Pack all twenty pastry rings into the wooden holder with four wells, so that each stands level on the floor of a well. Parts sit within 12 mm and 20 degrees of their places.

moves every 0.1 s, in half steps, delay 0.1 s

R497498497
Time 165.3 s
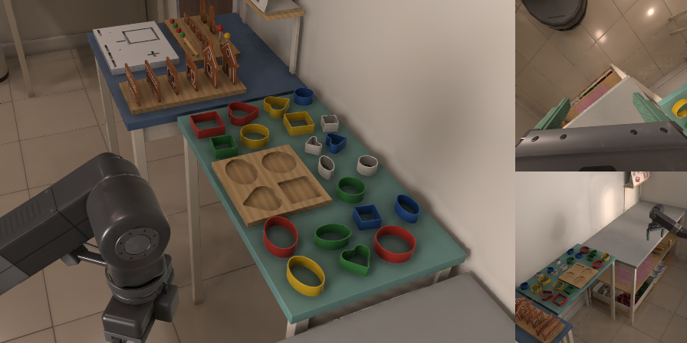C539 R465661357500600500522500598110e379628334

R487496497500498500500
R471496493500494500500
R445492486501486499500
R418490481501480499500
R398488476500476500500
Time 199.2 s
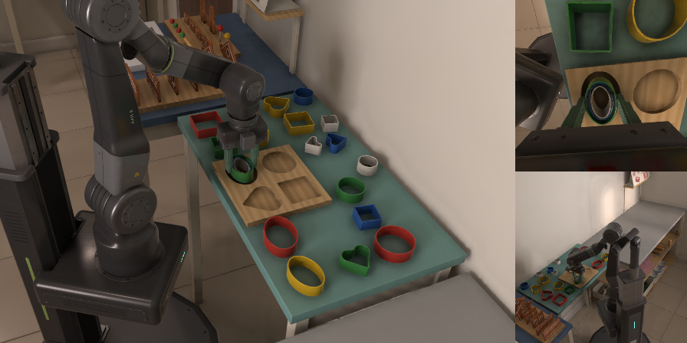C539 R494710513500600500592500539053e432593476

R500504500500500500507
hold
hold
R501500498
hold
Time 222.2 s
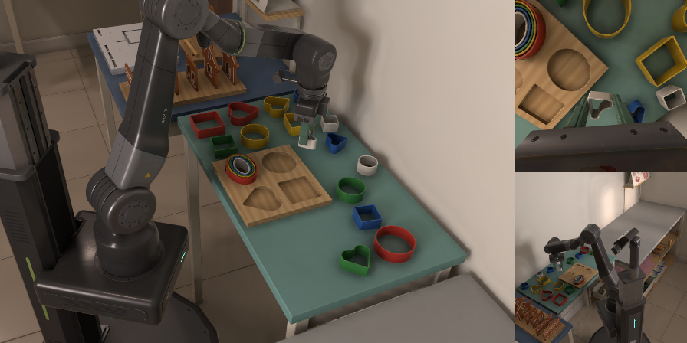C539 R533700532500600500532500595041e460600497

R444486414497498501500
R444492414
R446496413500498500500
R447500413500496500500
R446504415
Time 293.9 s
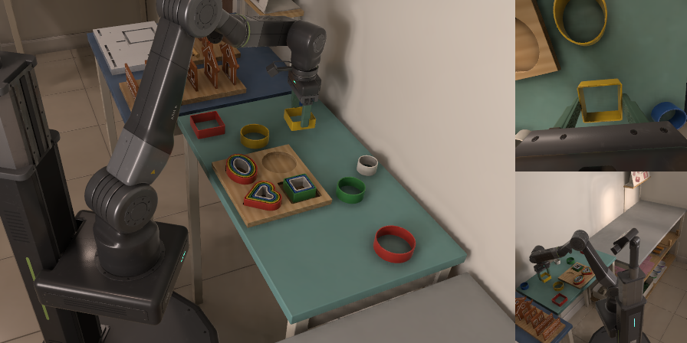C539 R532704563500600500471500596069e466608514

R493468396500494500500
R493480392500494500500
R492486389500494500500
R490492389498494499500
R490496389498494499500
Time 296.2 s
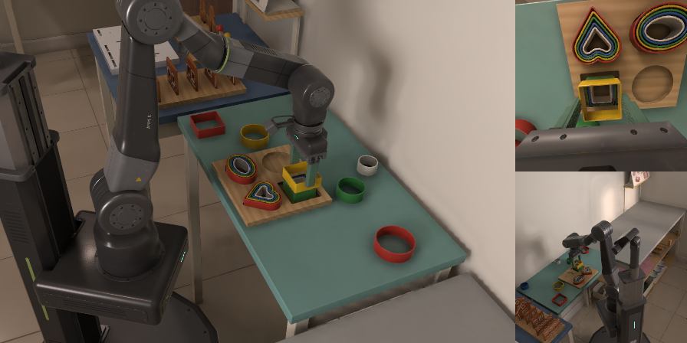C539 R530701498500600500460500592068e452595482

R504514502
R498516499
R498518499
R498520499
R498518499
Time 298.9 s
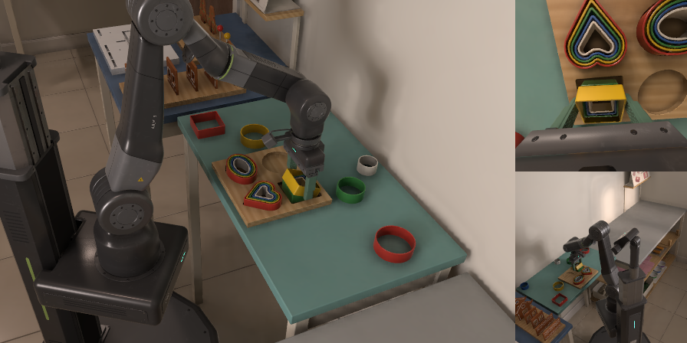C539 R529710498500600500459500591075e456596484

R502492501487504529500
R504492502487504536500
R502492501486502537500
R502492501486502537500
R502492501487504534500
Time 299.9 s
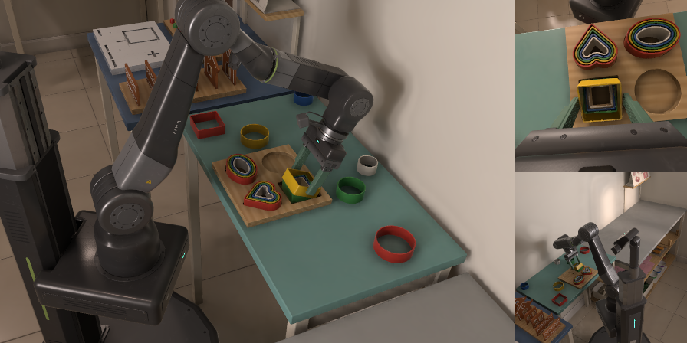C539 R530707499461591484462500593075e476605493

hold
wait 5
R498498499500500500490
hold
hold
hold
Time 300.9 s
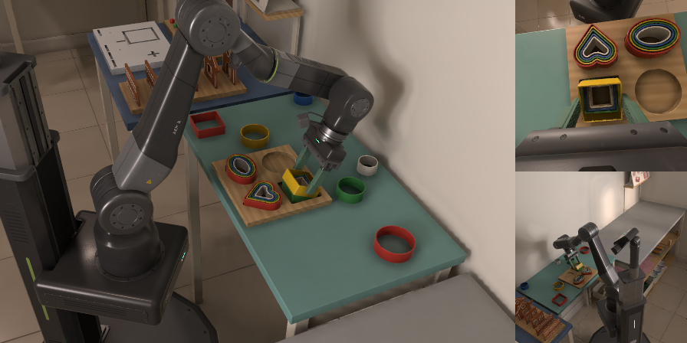C539 R530707499461590484462500593068e476605493

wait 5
R496498498
hold
hold
hold
R498494499502500495500
R498486499506500487500
R495480498510500478500
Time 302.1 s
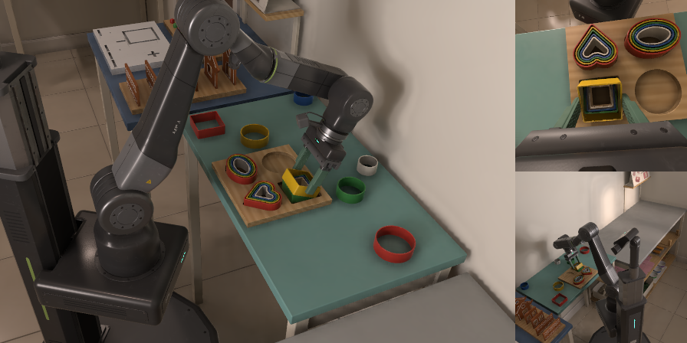C539 R530707499461591484462500593068e475605492

R493480497511500470500
R493480495513500466500
R493480495513500466500
R493486495514502469500
R493490495512502473500
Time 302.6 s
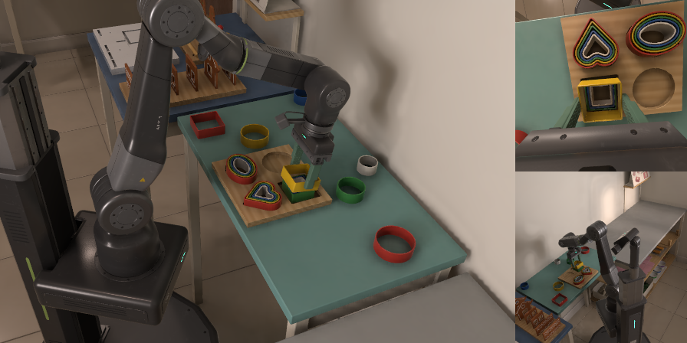C539 R529703498484598493462500593068e458597485

R495494496505500483500
hold
R500500500500500500500
hold
R498500499
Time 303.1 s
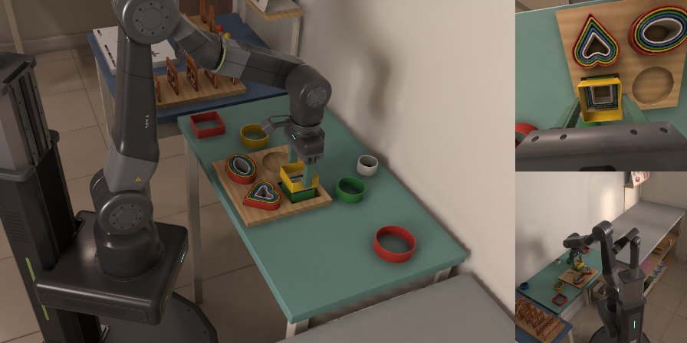C539 R528701497500600500463500593068e450595481

R500508500
R502516501
R502522501500502500500
R500522500
R498518499
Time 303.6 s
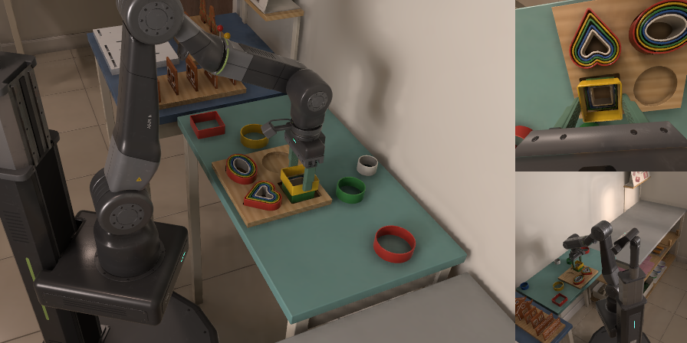C539 R529704497500600500464500593068e452595482

R498514499
R500506500500496500500
R502502501500494500500
R502498501500494500500
R502498501
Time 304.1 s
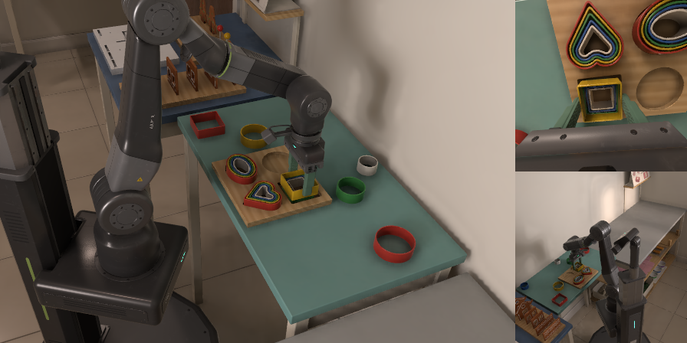C539 R529708498500600500462500592068e454596483

R500500500500498500500
R498502499
R498508499
R498514499
R500514500
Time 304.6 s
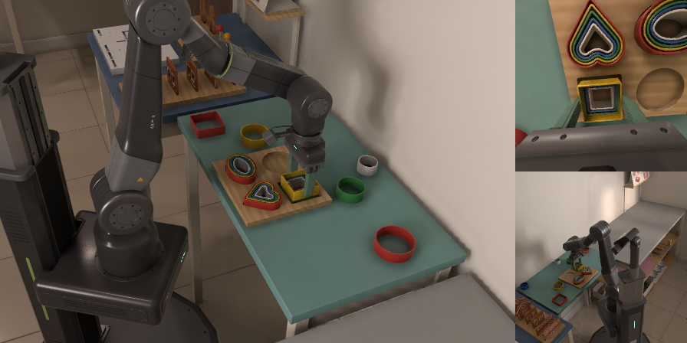C539 R529708498500600500460500592068e455596484

R500508500501500498510
R498504499500500500507
hold
hold
hold
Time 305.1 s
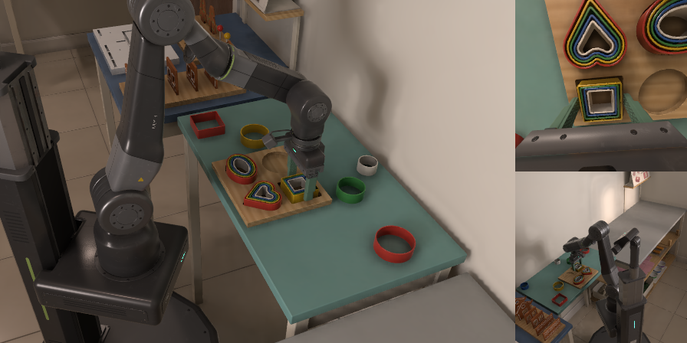C539 R529711498500600500460500592078e456597484

hold
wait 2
R498484499
R497466503
R480452520
R463448540501500498512
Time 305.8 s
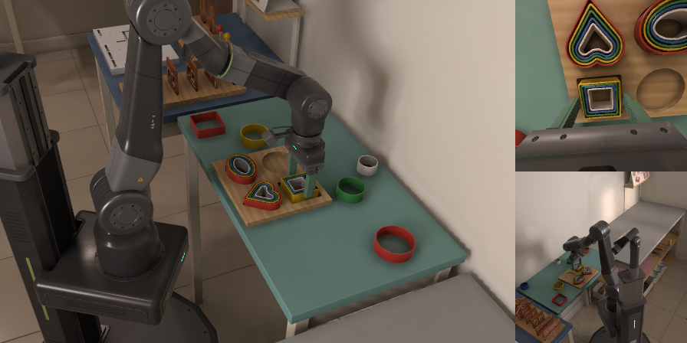C539 R529707498500600500460500592075e454596483

R444462558
R434478569
R429488576
R429492578501502503500
R429496578
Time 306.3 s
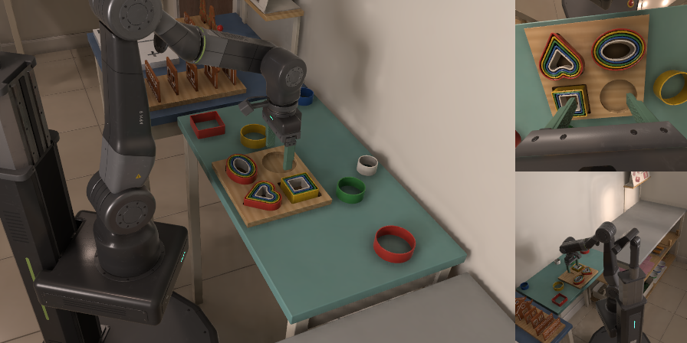C539 R516699512501600500460501592087e441593481

R429500576
R429502576
R429502578502502501500
R429504578
R429506578
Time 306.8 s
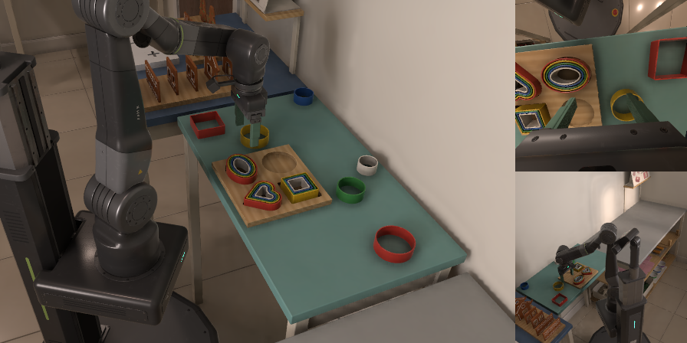C539 R494698535500600499461501592087e435593481

R430508579
R431510577
R435514572502502501500
R441518564
R458518547
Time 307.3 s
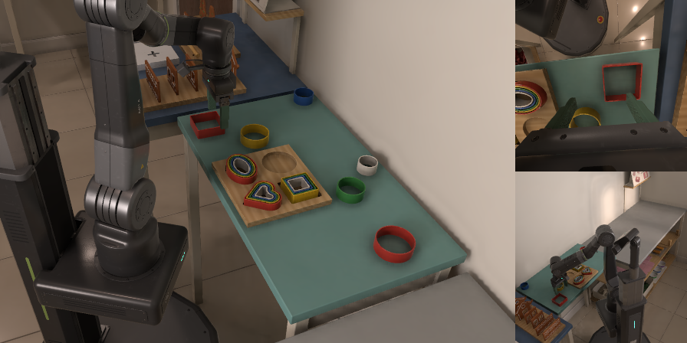C539 R475701556501600500462501593087e434594488

R475512528
R488506512
hold
hold
R501500498
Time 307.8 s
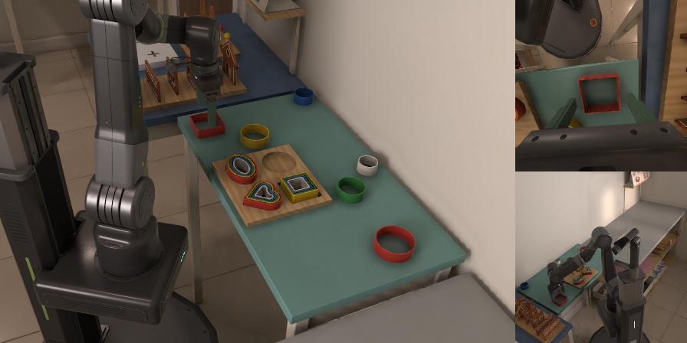C539 R469704563500600500462500593087e434595493

hold
hold
R502500496
R503500497
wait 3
R499512497
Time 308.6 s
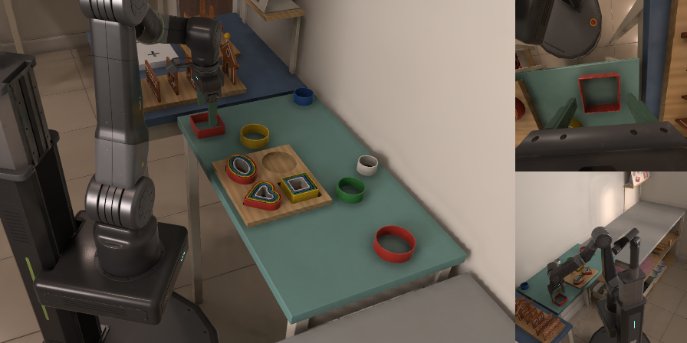C539 R469704563500600500462500593087e434595493

R500526496
R502532496
R501530498
R501522498
R501512498
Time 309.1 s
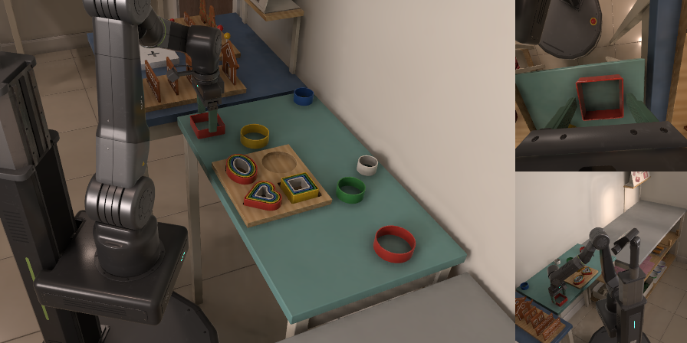C539 R469710563500600500462500593087e435596497

hold
hold
R499500497500500500482
hold
hold
hold
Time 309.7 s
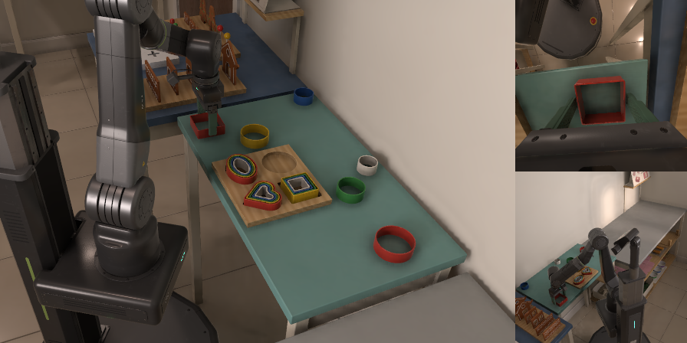C539 R469712562500600500462500593082e436596498

hold
hold
R501484498
R504466495
R522452475
R543450451
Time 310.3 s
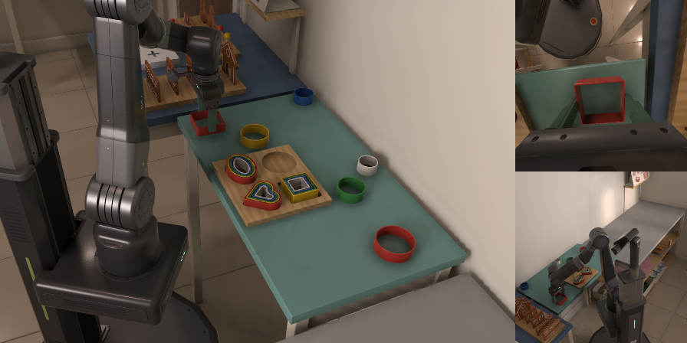C539 R469709562500600500462500593077e435595496

R558458434
R565470426500498500500
R569480423
R569486423
R570490421
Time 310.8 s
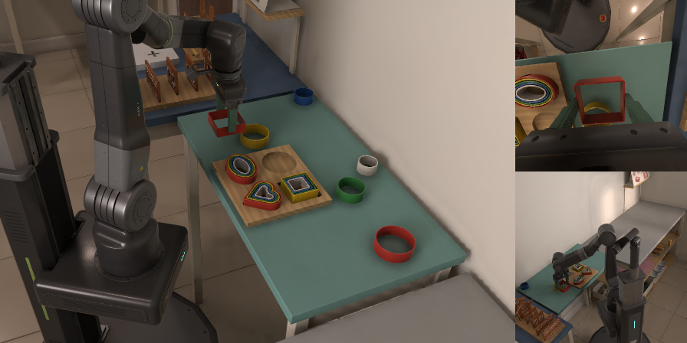C539 R485699546499600501462499592077e435593483

R570492421
R570496421498498499500
R570498421
R570500421
R570502421
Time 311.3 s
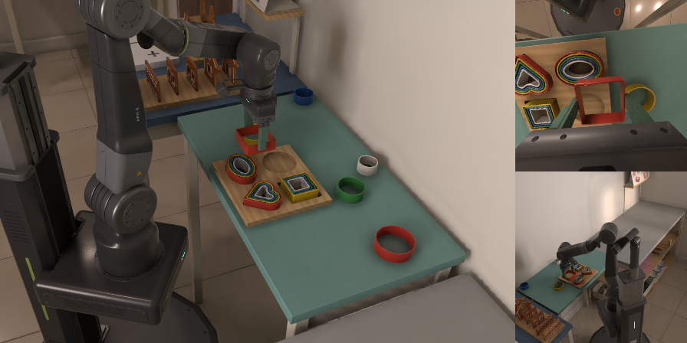C539 R504697525499600501461499592077e437593480

R570506421499498497500
R569510423
R565512426
R559514434
R542512453498498499500
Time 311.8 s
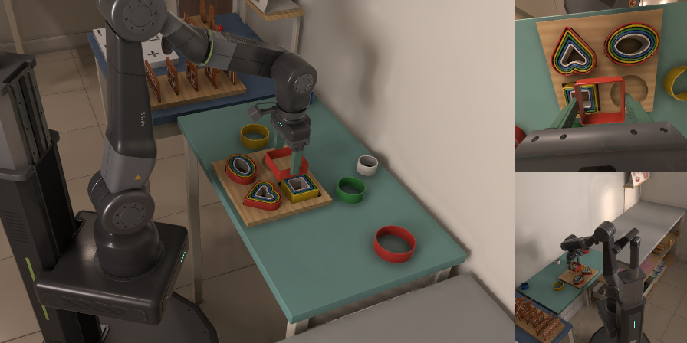C539 R522699505500600501460499592077e446594481

R528510471
R513506486
hold
hold
hold
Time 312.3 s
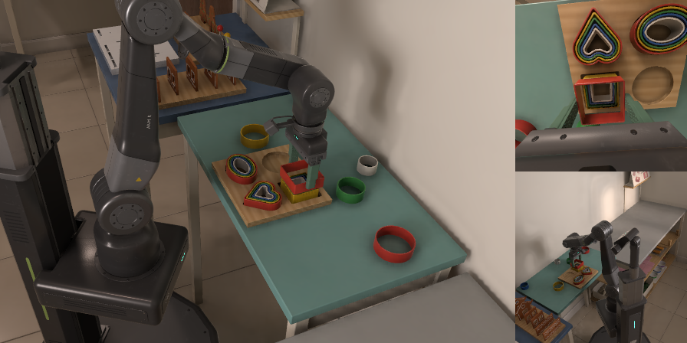C539 R529701498500600500459500591077e451595482

hold
hold
R497498501
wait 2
R498500499
hold
R498500499
R499506497500502500500
R499514497
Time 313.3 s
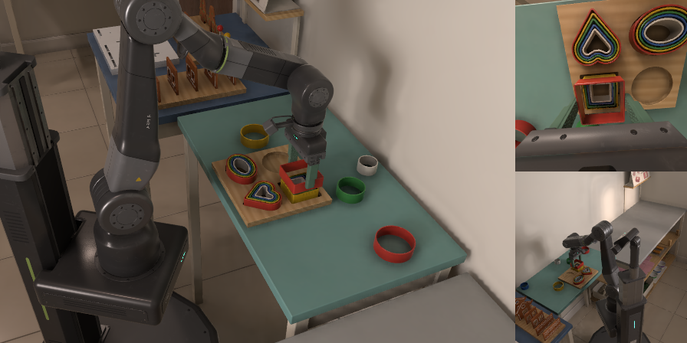C539 R529701498500600500459500591077e451595482

R498524499
R498528499
R498528499
R498526499
R498520499
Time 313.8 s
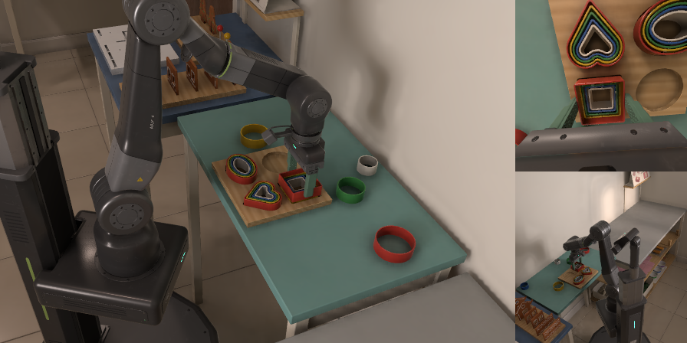C539 R529708498500600500460500592077e454596483

R500510500500500500510
R499504497500500500507
hold
hold
hold
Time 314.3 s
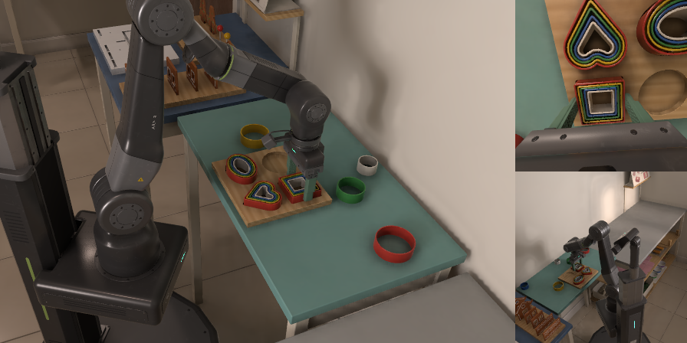C539 R529711498500600500460500592087e456597484

hold
hold
hold
R500484500
R504466502
R519450511
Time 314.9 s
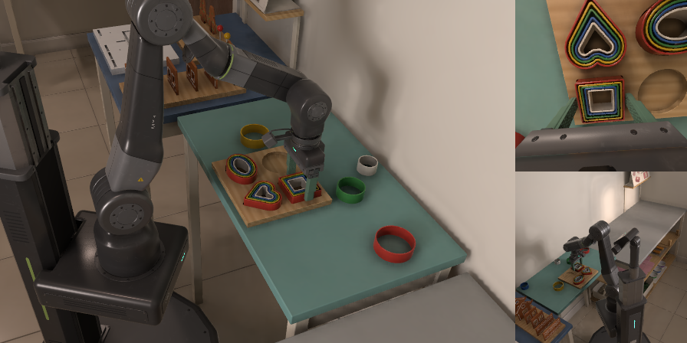C539 R529709498500600500460500592084e455596484

R540444524500500500475
R565458537
R583478545
R590492548500498500500
R589498550
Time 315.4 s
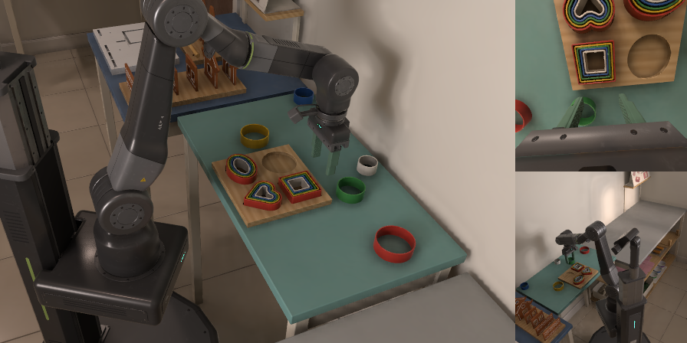C539 R545698507499600500460500592059e462599487

R587504549
R586510547
R581516544
R570520540501498498500
R549518528
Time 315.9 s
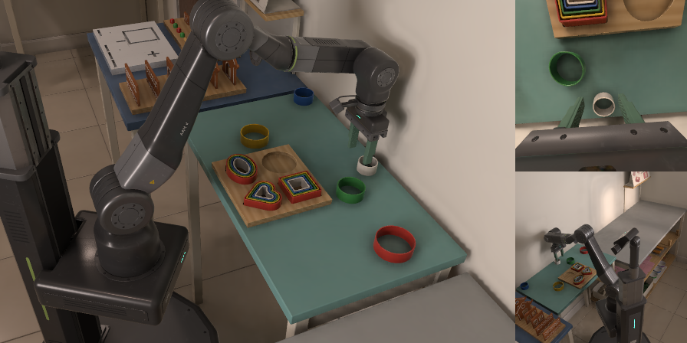C539 R566701519499600500459500591059e482610497

R528514515
R511506505
hold
hold
hold
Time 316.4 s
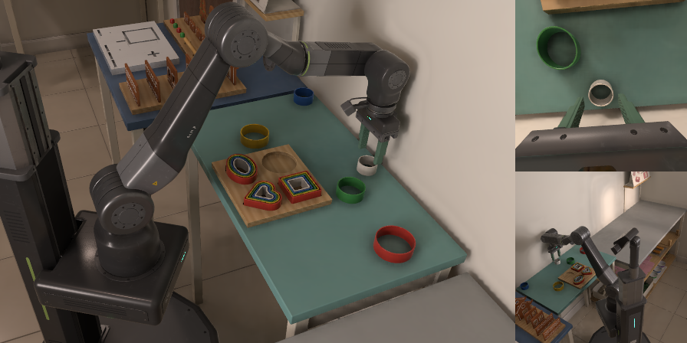C539 R574704524500600500458500591059e489615501

R498498499
R498506499
R498518499
R496528498
R496532498
R496526498
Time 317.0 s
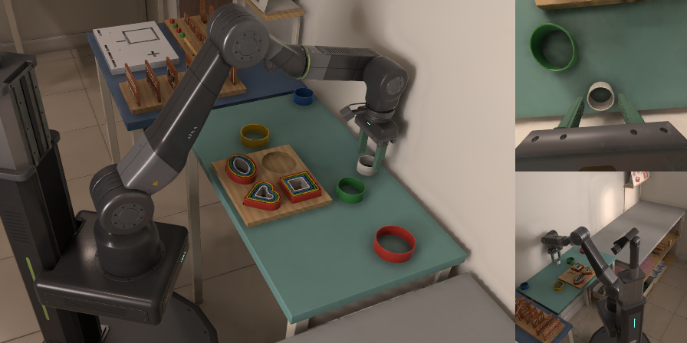C539 R574709524500600500458500591059e490616501

R498516499
R499508497
hold
hold
R498498499500500500482
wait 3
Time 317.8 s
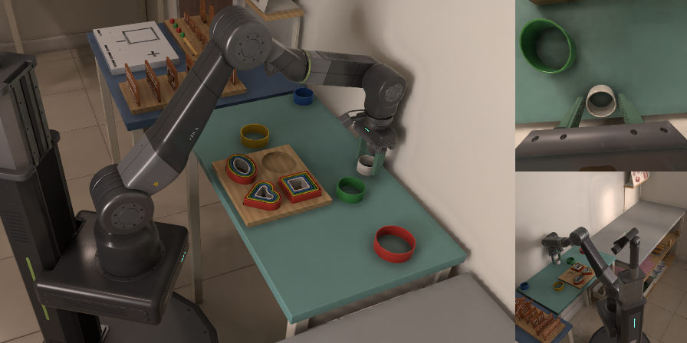C539 R574712524500600500458500591059e491617502

hold
hold
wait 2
R498496499500500500490
R498494499
R496482498
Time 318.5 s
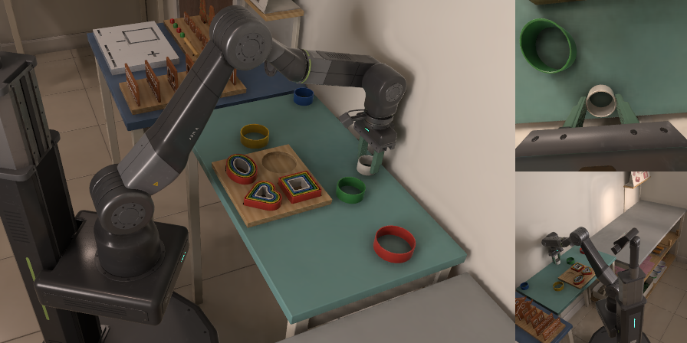C539 R574712524500600500458500591049e491617502

R492466499
R466448498
R436440500
R412448501
R400466500
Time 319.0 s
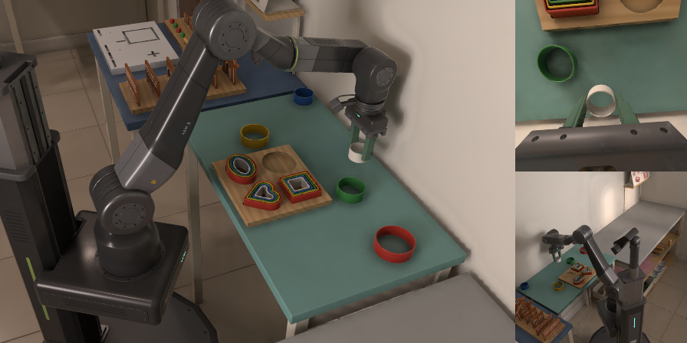C539 R565701524500600500458500591049e483611500

R393480501
R391488500
R389496499
R391500500
R398508499
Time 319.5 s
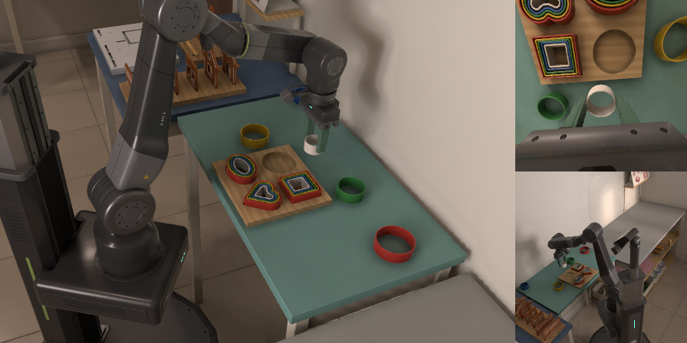C539 R536698524500600500459500591049e461599493

R409514499
R435514500
R461512500
R483508499
hold
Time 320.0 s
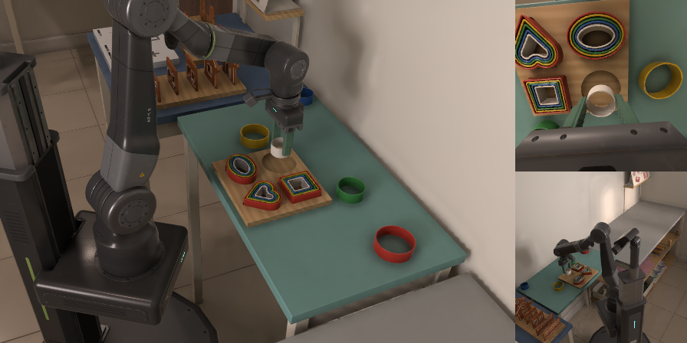C539 R517701524500600500458500591049e447595487

hold
hold
hold
R500508500
R501516498
R501524498
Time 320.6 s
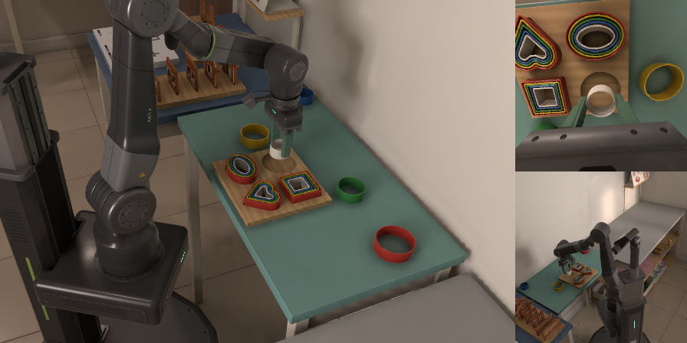C539 R517703524500600500458500591049e447595487

R501528498
R498528499
R498526499
R498518499
R501512498501500498510
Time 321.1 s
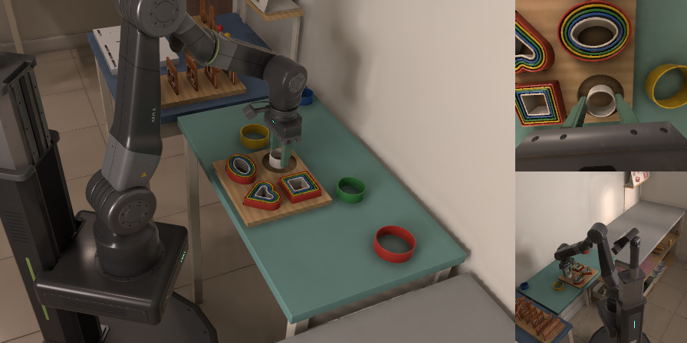C539 R518710524500600500458500591049e451596490

R499504497501500498507
R498500499500500500500
hold
hold
hold
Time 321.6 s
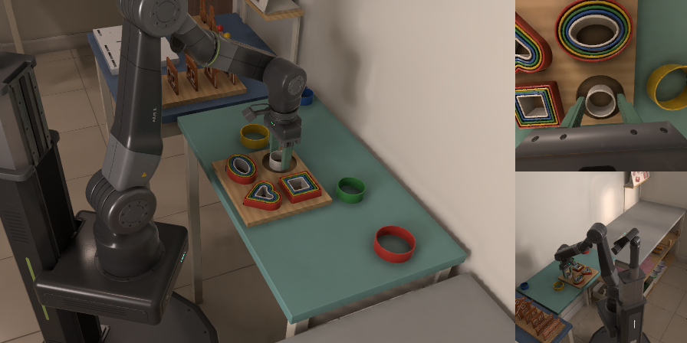C539 R518711524500600500458500591056e451596491

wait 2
R499482497
R501464503
R508450527
R515448559500500500512
R521462586
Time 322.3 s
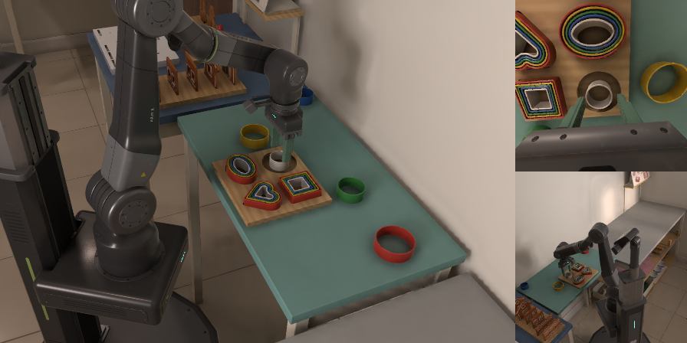C539 R518704526500600500458500591056e449596489

R526480599
R528490606
R529494609
R529496609
R528500606
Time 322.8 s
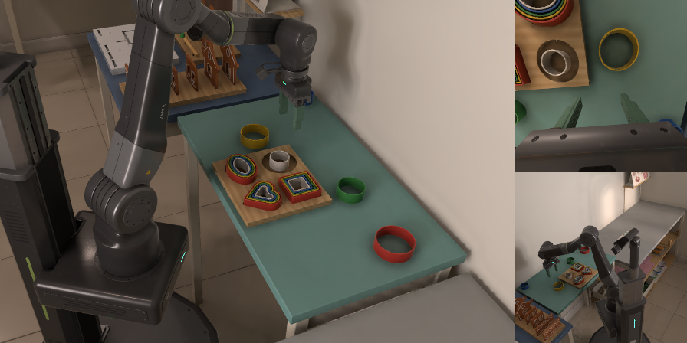C539 R525698553500600499459501591068e457601503

R528502606
R528504606
R528508606
R528510604
R526514599
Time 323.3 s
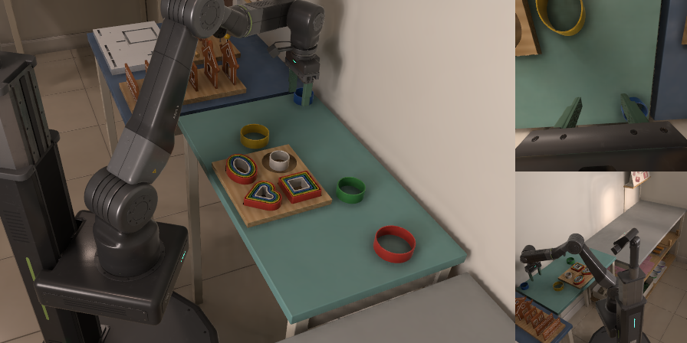C539 R533699583500600499459501591068e467613523

R522518588
R516516564
R510512537
R504504515
hold
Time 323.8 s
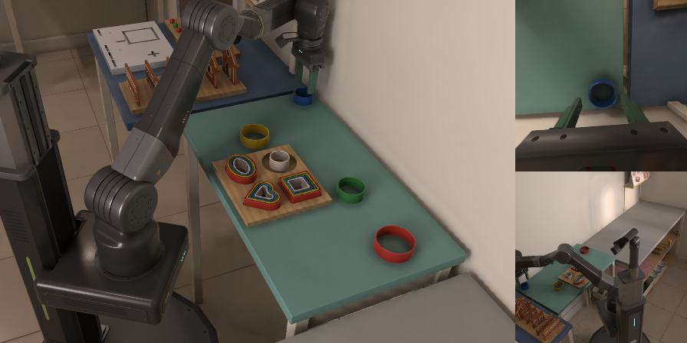C539 R538704604500600499459501591068e474628539

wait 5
R499498497
hold
hold
hold
R497512497
R498526495
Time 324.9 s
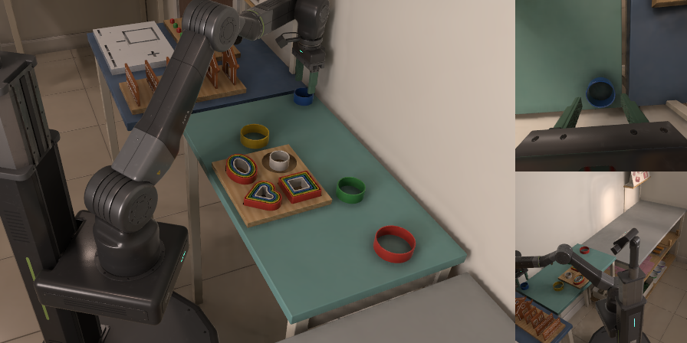C539 R538704604500600500458500591068e474628539

R497534497
R499532497
R498522499
R499510497
hold
